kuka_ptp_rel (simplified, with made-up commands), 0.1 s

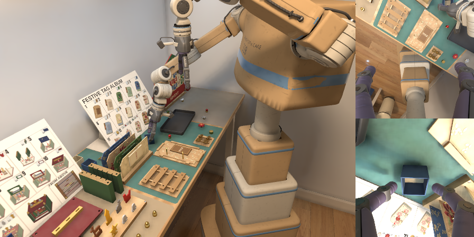R joints 56 17 -76 62 -54 -39 23, 500 -181 42, 34 2 -94, -4 100 1, 57, tips 0 -37 146, 0 36 147. L joints 124 -14 -101 75 -80 36 -91, 348 -11 380, 0 0 -100, 0 -100 0, 126, tips 0 75 146, 0 -74 147. Torso joints 622. Base. Camera 473 807 679, -10 -86 -49, -99 14 -5

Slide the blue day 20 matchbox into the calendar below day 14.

R: PTP_REL {A1 -0.06, A2 -0.25, A3 -0.20, A4 -0.82, A5 0.59, A6 0.39, A7 -0.58}
R: GRIP(46.6)
